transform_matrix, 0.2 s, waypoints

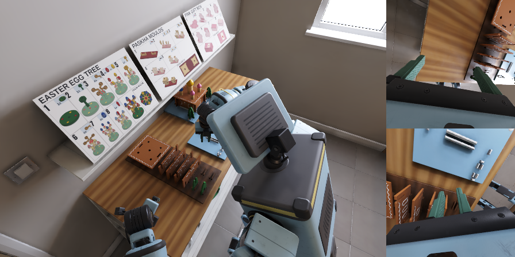R 476 -146 983, -1 0 -100, -85 -52 1, 26. L 463 343 1039, 26 -31 -91, 5 -94 33, 110. Base. Camera 154 500 1858, 36 -57 -74, -86 -51 -1
right matrix: 0.522 -0.853 -0.010 0.476 -0.853 -0.522 0.002 -0.146 -0.006 0.007 -1.000 0.983; gripper: 0.026
left matrix: 0.964 0.050 0.260 0.463 0.133 -0.941 -0.310 0.343 0.229 0.334 -0.914 1.039; gripper: 0.110
base: 0.000 0.000 0.000

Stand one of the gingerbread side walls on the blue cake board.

right matrix: 0.212 -0.977 0.005 0.501 -0.977 -0.212 0.011 -0.044 -0.010 -0.008 -1.000 0.976
left matrix: 0.966 0.050 0.252 0.463 0.130 -0.941 -0.312 0.343 0.222 0.334 -0.916 1.039
